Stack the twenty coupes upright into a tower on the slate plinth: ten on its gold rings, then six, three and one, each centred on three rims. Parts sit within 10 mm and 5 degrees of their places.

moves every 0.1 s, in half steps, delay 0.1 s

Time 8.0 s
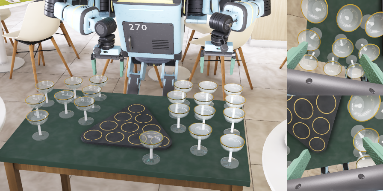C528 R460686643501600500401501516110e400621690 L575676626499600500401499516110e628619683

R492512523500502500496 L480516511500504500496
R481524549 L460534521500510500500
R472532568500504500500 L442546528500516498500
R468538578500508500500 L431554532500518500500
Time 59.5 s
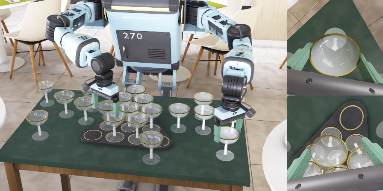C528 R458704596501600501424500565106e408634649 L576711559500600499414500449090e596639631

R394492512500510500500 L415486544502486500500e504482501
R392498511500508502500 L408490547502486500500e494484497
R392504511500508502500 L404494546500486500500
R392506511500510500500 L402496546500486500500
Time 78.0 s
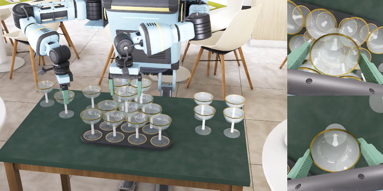C528 R408718649500600500464500593091e359636701 L481689601500600500401500516100e554624625

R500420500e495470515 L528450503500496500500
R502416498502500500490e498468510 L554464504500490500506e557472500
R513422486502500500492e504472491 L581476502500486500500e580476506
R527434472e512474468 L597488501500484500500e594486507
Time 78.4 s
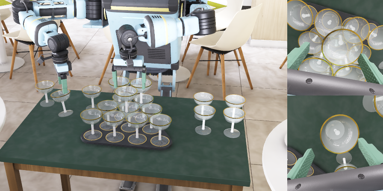C528 R408702648500600499464500593093e358630704 L487680601500600500401500512106e560619625

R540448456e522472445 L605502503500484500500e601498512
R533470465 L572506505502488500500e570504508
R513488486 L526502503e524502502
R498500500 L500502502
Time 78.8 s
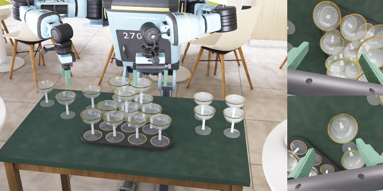C528 R415690641500600500464500593085e362625695 L507678602499600499400499501106e579617627

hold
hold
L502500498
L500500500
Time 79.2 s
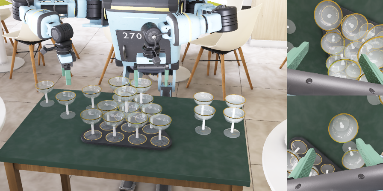C528 R415690641500600500464500593085e362625695 L507679602499600500400499501106e580618627

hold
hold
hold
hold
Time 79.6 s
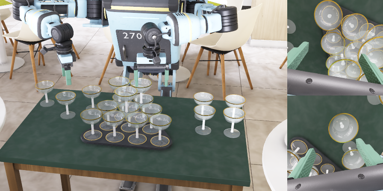C528 R415690641500600500464500593085e362625695 L507679602499600500400499501106e580618627

R497510504500500500521 L524504500500496500500
R493524507 L548510503500490500500
R490534510 L568522506500484500500
R490538512 L577532510500480500500
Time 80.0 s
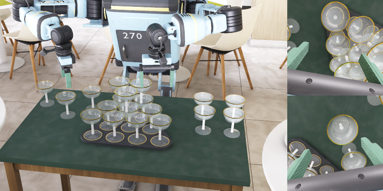C528 R414694642500600500464500593106e361626696 L514680603499600500400499496106e585618628

R488540512 L587542514500478500500e576518528
R487542514 L593548517500478500500e579518534
R490540512 L594550519500478500500e580522541
R490534510 L594552521500478500500e575526544
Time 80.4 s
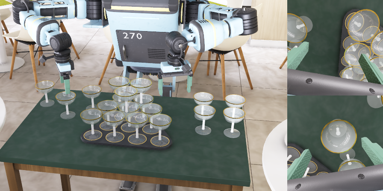C528 R411703645500600500464500593106e360630698 L533690606499600500402499480106e601622634

R493522507 L590552520500478500500e571528547
R495516507 L590556520502476498500e565528548
L584548517500476498500e556522549
L576544518500480500500e548520547
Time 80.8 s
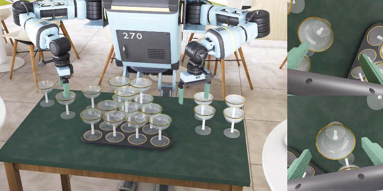C528 R410708646500600500464500593106e359632700 L553701610500600500407500462106e617628645

L554534514500484500500
R500502500 L535522508500490498500
L514508502500496500500
L504502501500498500500
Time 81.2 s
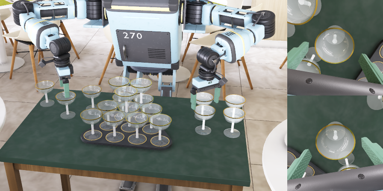C528 R410708646500600500464500593106e359632700 L564708613500600500412500453106e626632653

hold
hold
R500516500
R502534500
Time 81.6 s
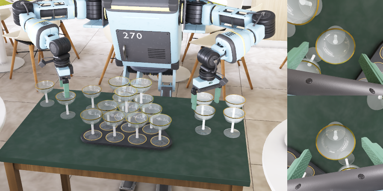C528 R410708646500600500464500593106e359632700 L564708613500600500412500453106e626632653

R502542502
R500538500
R500528500
R500516500
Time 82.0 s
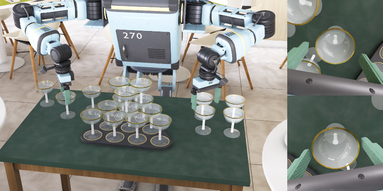C528 R410717647500600500464500593106e360635698 L564708613500600500412500453106e626632653

R500508500
hold
hold
R500498500500500500479
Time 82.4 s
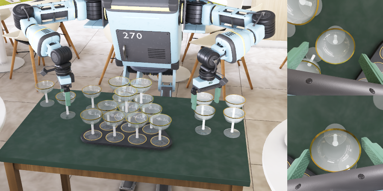C528 R410718647500600500464500593106e360636698 L564708613500600500412500453106e626632653

hold
hold
hold
hold
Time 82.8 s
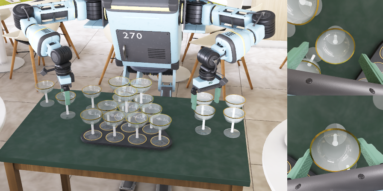C528 R410718647500600500464500593091e360636698 L564708613500600500412500453106e626632653

hold
R500472500
R500440500
R500420500e496466513 L500500500
R503414496
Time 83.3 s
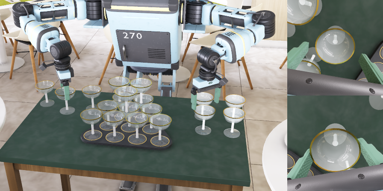C528 R410709647500600500464500593091e359634699 L564708613500600500412500453106e626632653

R515420482
R530430467
R545442451
R558452439
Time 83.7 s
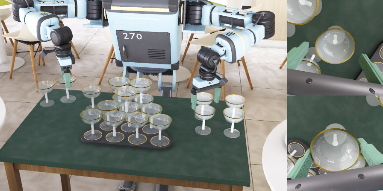C528 R414693641500600500464500593091e361627697 L564708613500600500412500453106e626632653

R567462431
R572468426e558472417
R574476426e563476420
R576482426e569486423
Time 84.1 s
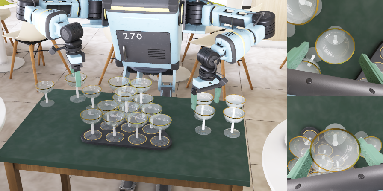C528 R429685626499600501464499593091e371621679 L564708613500600500412500453106e626632653

R576490426498500498500e572492430
R575496430
R569498441
R563500454
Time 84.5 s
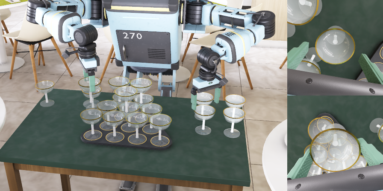C528 R446683610500600500464500593091e387619663 L564708613500600500412500453106e626632653

R546502470
R531502485
R515500495
hold
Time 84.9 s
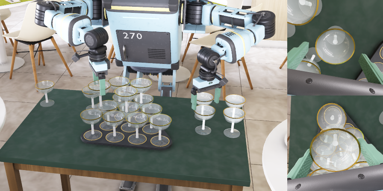C528 R455683604500600500464500593091e398620656 L564708613500600500412500453106e626632653

hold
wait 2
R506508503 L500518500
R511518506 L500534500
R511524506500500502500 L500540500
